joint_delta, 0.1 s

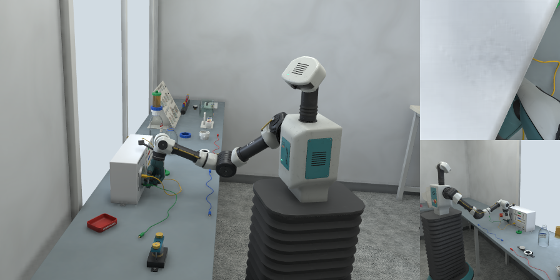R joints 38 28 75 34 -100 113, 577 -399 56, 44 63 -63, -23 -60 -76, 7, tips 18 31 107, 18 62 108, 7 44 63, -10 42 57, -22 41 52. Torso joints 318. Base. Camera 683 1399 896, -20 -93 -32, -98 20 5

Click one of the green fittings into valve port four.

R500500499500501500504t500497500i499504499m500500506r500498506l501498505 B500500500
